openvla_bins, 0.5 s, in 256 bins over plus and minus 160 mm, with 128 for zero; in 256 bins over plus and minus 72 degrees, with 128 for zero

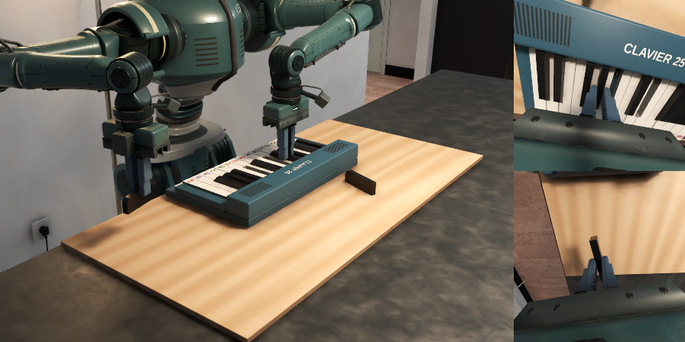R -209 29 1124, 1 92 39, 88 18 -44, 11. L 66 -43 1419, 1 92 39, -63 31 -71, 11. Base. Camera 587, -1 -92 -40

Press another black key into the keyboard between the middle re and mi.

145 120 144 129 144 135 0 128 126 127 128 128 128 60 128 128 128
